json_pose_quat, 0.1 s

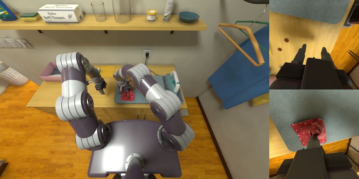R 442 70 978, 2 -19 -98, 3 -98 19, 2. L 445 284 986, 0 -1 -100, -100 1 0, 54. Base. Head 0 57. Camera 13 2 1678, 54 0 -84, 0 -100 0
{"right": {"position": [0.442, 0.070, 0.978], "rotation": [0.097, 0.995, 0.018, 0.006], "gripper": 0.002}, "left": {"position": [0.445, 0.284, 0.986], "rotation": [0.002, 0.705, -0.709, 0.002], "gripper": 0.054}, "base": [0.000, 0.000, 0.000], "head": [0.001, 1.000]}

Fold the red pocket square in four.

{"right": {"position": [0.441, 0.053, 0.993], "rotation": [0.079, 0.997, 0.019, 0.002], "gripper": 0.000}, "left": {"rotation": [0.001, 0.705, -0.709, 0.002]}}
